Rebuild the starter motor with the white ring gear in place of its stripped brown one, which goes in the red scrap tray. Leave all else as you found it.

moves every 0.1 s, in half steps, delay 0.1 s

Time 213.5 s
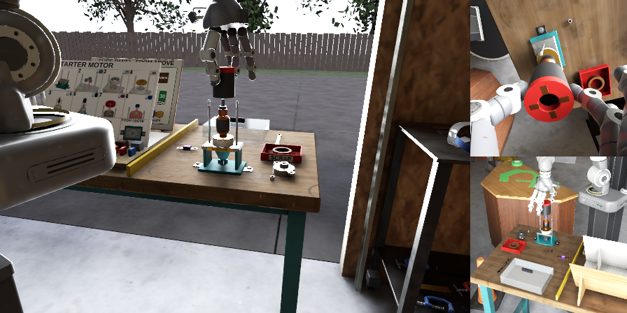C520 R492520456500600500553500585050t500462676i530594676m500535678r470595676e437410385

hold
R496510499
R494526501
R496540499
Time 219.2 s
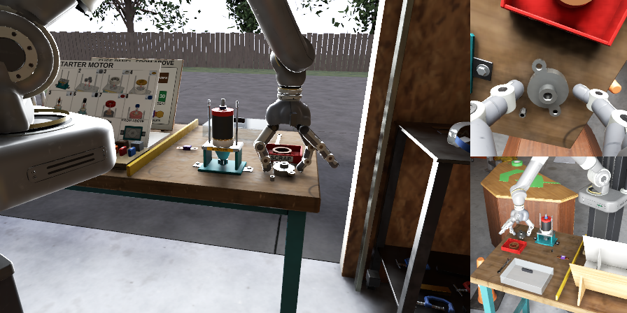C520 R533576448500600500600500506068t500453676i530625657m500544678r470624657e479437404

hold
Rt500504500m500496500
Rt500512500m500488500
Rt500512500m500488500
Rt500503500i500499501m500497500
Rt500503499i500496503m500494498r500496504
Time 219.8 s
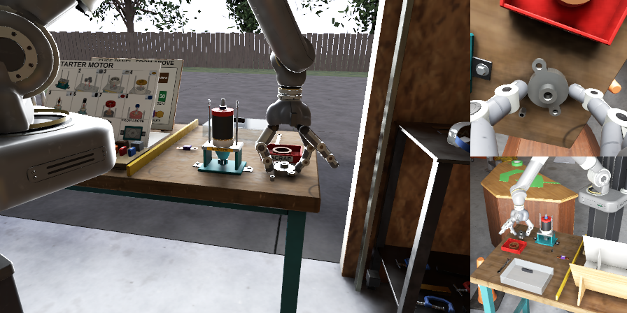C520 R533576448500600500600500506053t500461676i530625657m500537679r470624657e479437404

Rt500507498i500493506m500488497r500493506
Rt500509498i500493506m500486497r500493506
Rt500511498i500492506m500485497r500492506
R500496500i500492506m500485497r500492506
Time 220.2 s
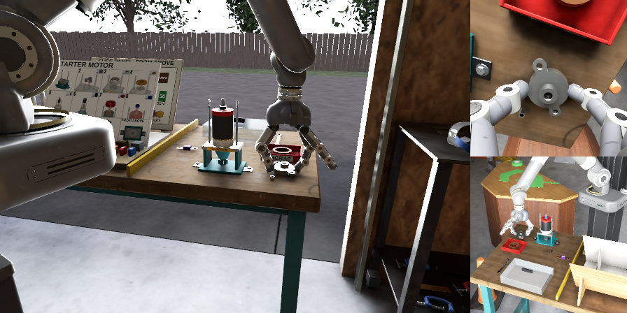C520 R533576448500600500600500506051t500461676i530617664m500536678r470617663e479437404

R500484500i500492506r500492506
R500466500i500492505r500492505
R498438499i500492505r500492505
R500414500i500494504m500484496r500493504
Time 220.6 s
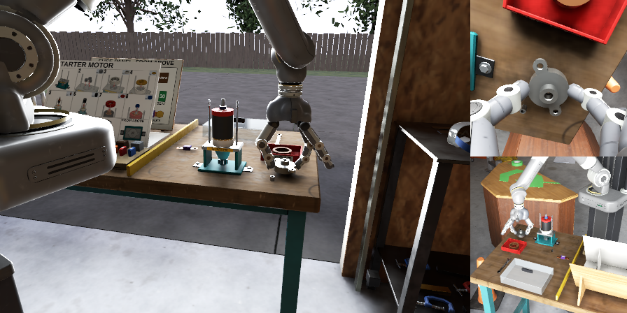C520 R533569448500600500600500505051t500462676i530606671m500536678r470607670e476433402

R500390500i500493504r500492504
R497378500500498500500
R482374504500488500500i500498501r500494503
R463382509499474502500i500498501r500495502
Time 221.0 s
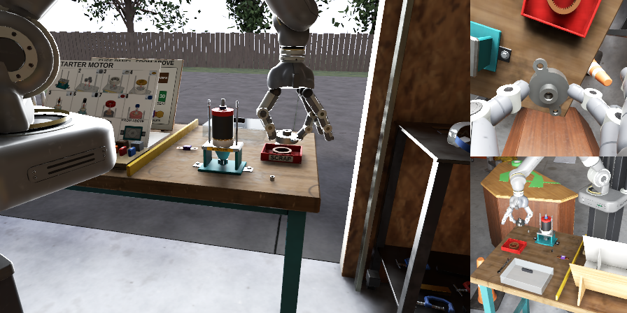C520 R532543448501600501600499509051t500462676i530600674m500536678r470599674e464423396

R429406516499454502500
R398430520499434502500
R383444523497424500500
R383450523499422502500
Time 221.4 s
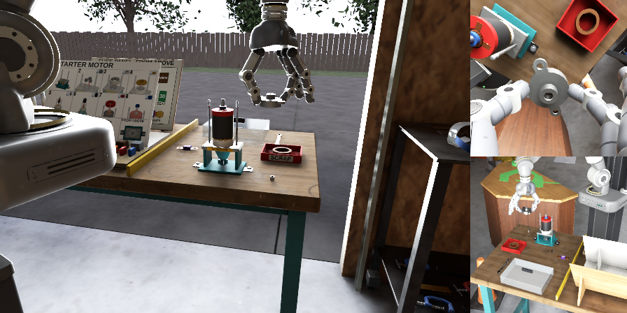C520 R512526452501600501585499552051t500462676i530599675m500536678r470595676e448414389

R390464521499428502500
R405480518499438502500
R439510513498460503500
R475536506498482503500
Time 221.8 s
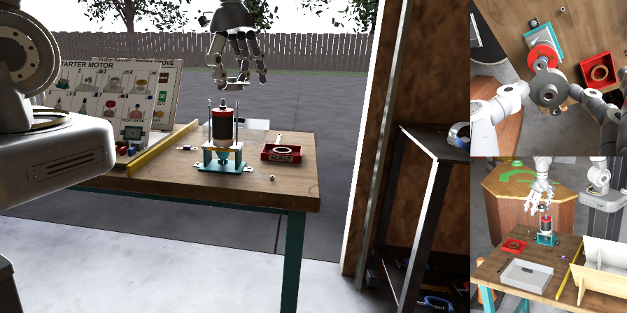C520 R492522456501600500554499584051t500462676i530599675m500536678r470595676e438410385

R496532502
hold
hold
hold
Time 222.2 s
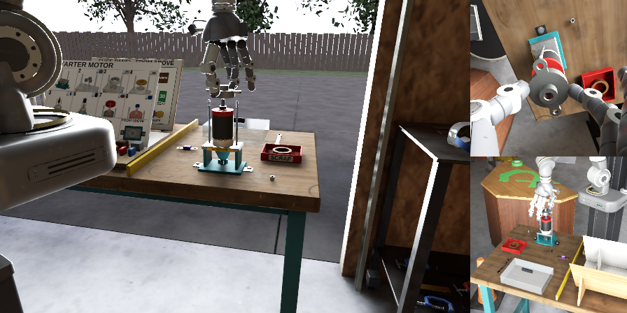C520 R491526456500600499552500585051t500462676i530599675m500536678r470595676e439411386

R500508500
R498518499500498500500
R498520499
R500518500
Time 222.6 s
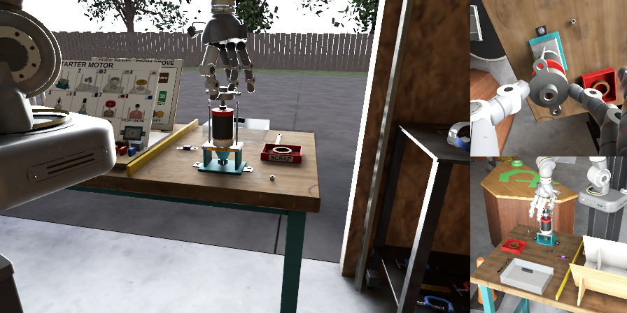C520 R491529456500600499552501586051t500462676i530599675m500536678r470595676e440411387

R500518500
R500520500
R500520500
R500518500
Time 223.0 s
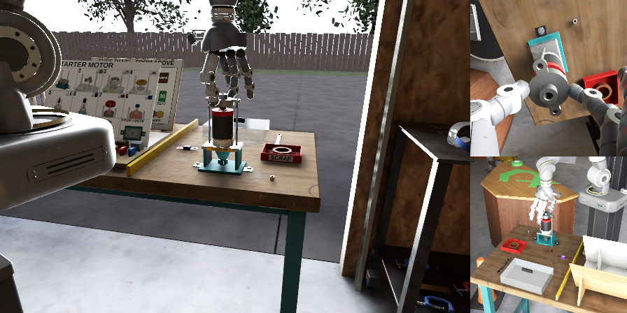C520 R491533456500600499552501586051t500462676i530599675m500536678r470595676e442412388

hold
hold
hold
R500500500
